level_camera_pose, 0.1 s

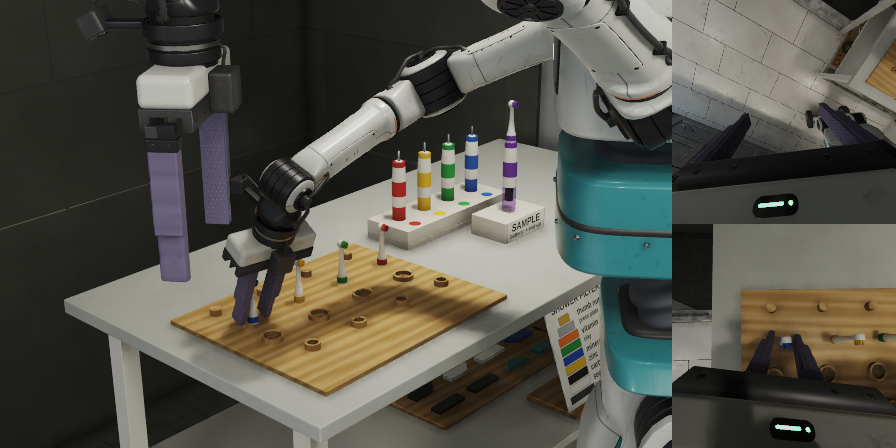R -146 742 1562, -25 90 34, 81 0 59, 35. L -135 377 954, 0 100 0, 17 0 99, 128. Base. Camera 769, -1 36 93, 100 2 0
R463685641475590534581500559035 L466594488500600500517500599128 B500500500

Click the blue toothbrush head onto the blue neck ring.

R463686641475590534581500559000
